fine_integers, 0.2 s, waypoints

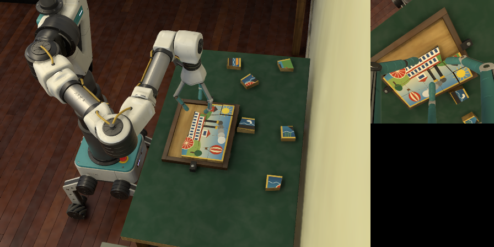R 494 -107 107, 0 0 -100, 89 45 1, 63, tips 0 -38 200, 32 19 199, -33 19 199. Base. Camera 777 -1129 1354, -20 59 -78, 98 19 -10
49378,-10683,10675,16479,26723,74,6296,0,-3809,19951,3247,1893,19946,-3298,1879,19946,0,0,0

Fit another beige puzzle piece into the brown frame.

49397,-10719,10562,16478,26719,72,6363,0,-3779,19954,3234,1906,19951,-3315,1900,19947,0,8,1
